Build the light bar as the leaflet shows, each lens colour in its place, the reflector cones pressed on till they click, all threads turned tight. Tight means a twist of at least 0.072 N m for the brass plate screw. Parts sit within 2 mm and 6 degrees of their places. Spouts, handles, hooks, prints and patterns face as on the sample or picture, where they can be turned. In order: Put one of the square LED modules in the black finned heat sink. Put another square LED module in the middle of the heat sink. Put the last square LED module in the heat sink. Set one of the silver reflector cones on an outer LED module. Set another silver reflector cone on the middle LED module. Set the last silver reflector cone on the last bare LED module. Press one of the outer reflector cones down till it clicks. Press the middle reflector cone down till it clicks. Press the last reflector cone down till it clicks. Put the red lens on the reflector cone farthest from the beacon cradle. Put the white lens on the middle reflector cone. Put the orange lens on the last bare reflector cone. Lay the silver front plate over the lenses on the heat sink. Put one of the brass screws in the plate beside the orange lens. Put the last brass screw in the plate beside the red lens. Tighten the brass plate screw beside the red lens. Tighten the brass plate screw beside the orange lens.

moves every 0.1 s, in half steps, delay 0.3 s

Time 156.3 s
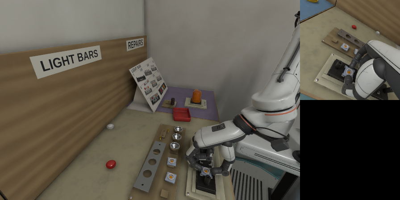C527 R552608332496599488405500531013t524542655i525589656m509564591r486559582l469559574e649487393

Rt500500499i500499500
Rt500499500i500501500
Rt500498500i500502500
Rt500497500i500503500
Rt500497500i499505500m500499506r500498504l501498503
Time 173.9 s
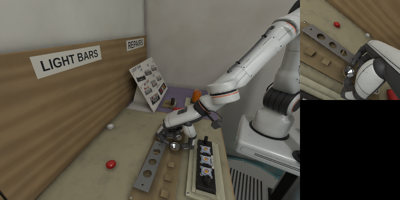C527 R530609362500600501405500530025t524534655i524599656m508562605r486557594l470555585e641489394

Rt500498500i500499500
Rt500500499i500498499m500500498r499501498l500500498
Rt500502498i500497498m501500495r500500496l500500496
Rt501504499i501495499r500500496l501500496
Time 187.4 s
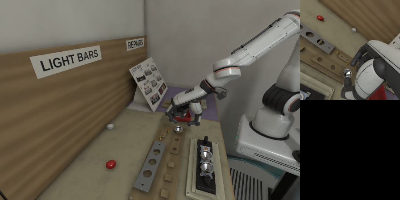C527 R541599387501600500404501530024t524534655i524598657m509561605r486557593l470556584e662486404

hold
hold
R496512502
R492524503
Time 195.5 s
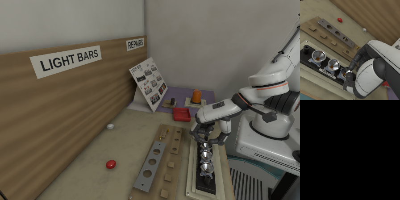C527 R560601358500600501405500530000t525551654i526581657m509561605r486557594l470555585e664486407

R504524504t500501500l500500499
R504530504t501502500i500499501m500500496r500501497l500501497
R506532505t500502500r500500496l501501496
R507534504t500501501m500500495r500500496l502501496
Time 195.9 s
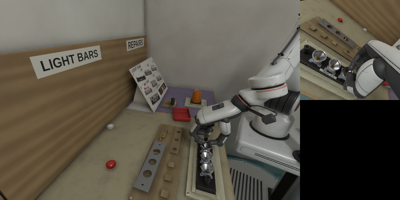C527 R560602357499600500405499530000t524553653i526580654m509562605r485557594l470555585e664486406

R509534502m500500495r500500496l501501496
Rr500501496l501501497
Rm500500496r500501496l500501497
Rm500500496r500501496l500501497
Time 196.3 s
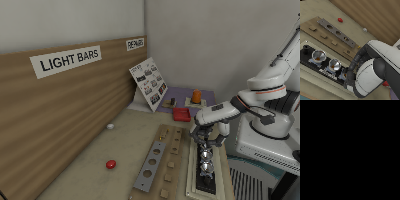C527 R559603358498600499405498530000t525555652i527578652m509562600r486557589l470557580e663486406

R509530502
R509512502m500500496r500501496l500501497
R508492500
R502476489i499500503m500501497r500501497l500501497
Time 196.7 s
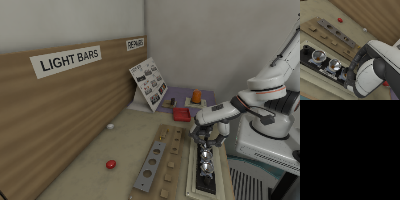C527 R559603358498600499405498530000t524556652i527578651m509562595r486558585l469558577e663486406

R493466475t500496502i499503503m500500510r500498509l501497507
R487476458i500503502
R485494446i500502501
R488504462m499500503r500500503l500500502
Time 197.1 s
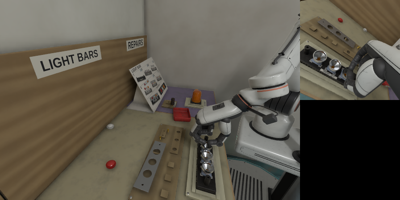C527 R560599356500600500405499530000t525555653i526579655m509562591r486559581l469559573e664486406

Rm499500503r500500503l500500502
Rm500500503r500500503l500500503
Rm500500503
hold
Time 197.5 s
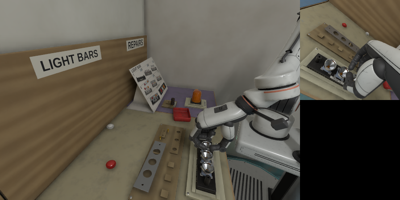C527 R557598347500600501405500530000t525552655i526582657m509562601r486557591l470556581e658486402

R500500500l501499501
R500510494
R499520489
R500520492
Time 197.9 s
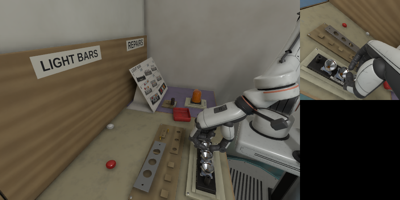C527 R557598347500600501405500530000t525552655i526582657m509561605r486557593l469556584e658486402

R499514499
R500516503
R503520503
R503524503501500499500
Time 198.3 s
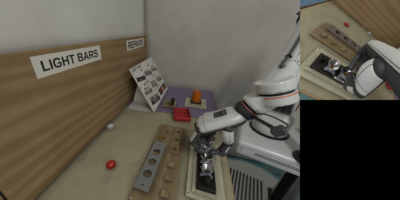C527 R556601345500600501405500530000t525552655i526581656m509561605r486557594l470555585e656486400

R504530504i498502502
R504536504i499503502
R504538504t501501500i500500501m500501499r500501499l500501499
R504538504t502503500i500498501m500500495r500500496l501500496
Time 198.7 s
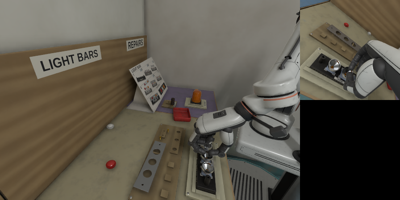C527 R556602345499600500405499530000t524552653i526580655m509561605r486557594l470555585e655486399

Rr500500496l501501496
Rm500500495r500500496l501501496
Rm500500495r500500496l501501496
R510530504
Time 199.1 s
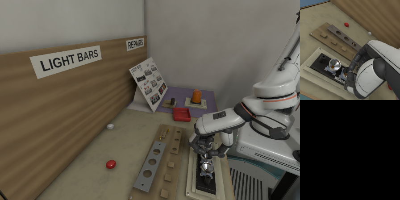C527 R555603345498600500405499530000t524554651i527578652m509562602r486557591l470556582e655486399

R510514504i499502504m500500496r500501496l500501497
R509494502m500500496r500501496l500500497
R504476490i499501503m500500496r499501496l500501497
R496466475t499496502i499504503m500497507r499500510l501497505
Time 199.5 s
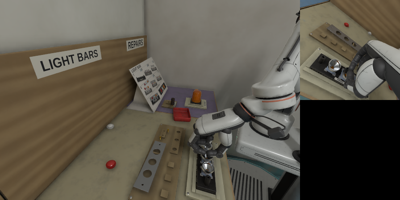C527 R555603345499600500405499530000t525556652i527577651m509562596r486557586l471557578e655486399

R488474457m500498508
R483492447r500502507
R485510457m500500503r500500502l500500503
R493520475m500501503
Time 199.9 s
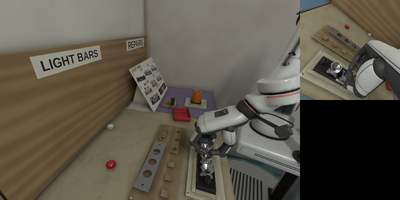C527 R555597340500600501405500530000t524553654i526582656m509559599r486557592l470555580e654487397

R497522492i500499500
R499516499m500501502l500501502
R501514501m499501502
R503520503
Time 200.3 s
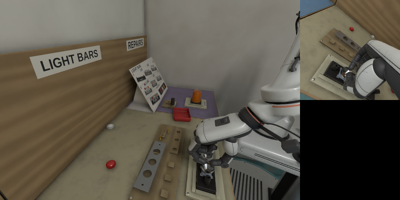C527 R553600333500600502405500530000t524551654i526582656m509560602r486557594l470555583e649487392

R503524503i500502501m500502502
R503530503t501502500i500500501m500501500r500500499l501500499
R504536504t501504499i500498500m500500496r500500496l501501496
R504538504
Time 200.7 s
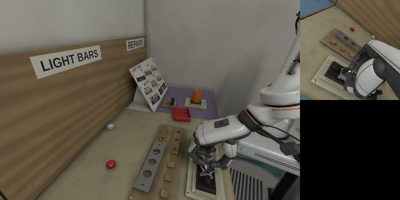C527 R552601333499600500405499530000t523551654i526581655m509561604r486557594l470555584e648487391

Rm500500495r500500496l501501496
R509534502m500500495r500500496l501501497
Rr500500496l501501497
Rt501500502i499500504m500500496r500501496l500501497
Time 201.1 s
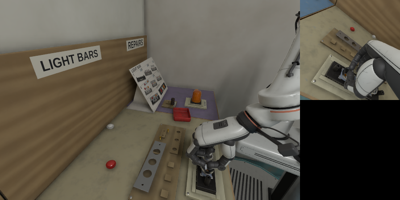C527 R551603333499600500405499530000t524555651i527579651m509561601r486557590l470556581e648488391

R509530502m500500497
R509518502t501495503i499504505m500500499r500500499l501500500
R509504502t501486504i498513506m500500506r500500503l501498504
R502486504t500480503i497519505r500500509l500499505
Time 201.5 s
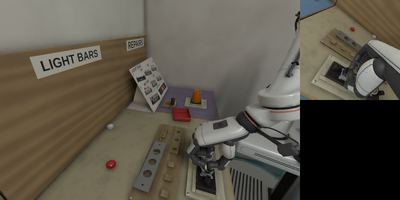C527 R551603333499600499405499530000t523556651i527579651m509561594r486557585l470558576e648488391

R486470506t499481503i497519504m500500505l500500505
R451462509t499486502i498512501m500501506l500500504
R417464514t500496500i500503500
R399476516t500500499
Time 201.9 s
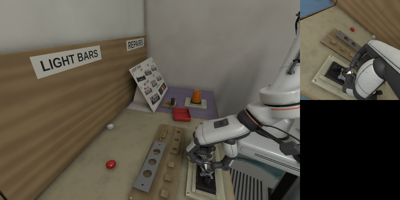C527 R551599333500600501405500530019t524538655i524596656m509561600r486557592l470557581e648488392

R395484518i500499500l500499501
R392490518
R393494516
R390498517
